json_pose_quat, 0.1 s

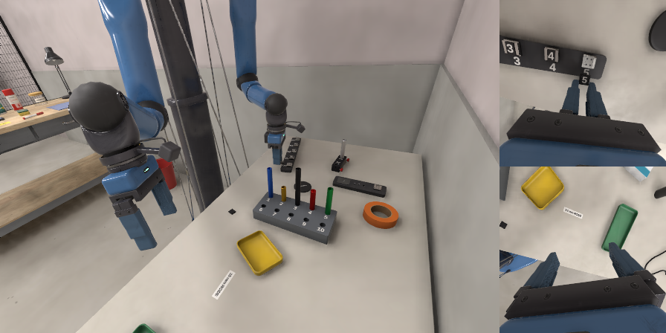R 490 -401 190, 24 2 -97, 73 -66 17, 94. L 317 114 36, 0 0 -100, 50 -87 0, 17. Base. Camera 853 -452 486, -67 53 -52, 66 75 -9
{"right": {"position": [0.490, -0.401, 0.190], "rotation": [0.042, 0.903, 0.412, 0.116], "gripper": 0.094}, "left": {"position": [0.317, 0.114, 0.036], "rotation": [0.000, 0.966, 0.258, -0.002], "gripper": 0.017}, "base": [0.000, 0.000, 0.000]}

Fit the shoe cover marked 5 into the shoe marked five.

{"left": {"position": [0.322, 0.115, 0.034], "gripper": 0.000}}
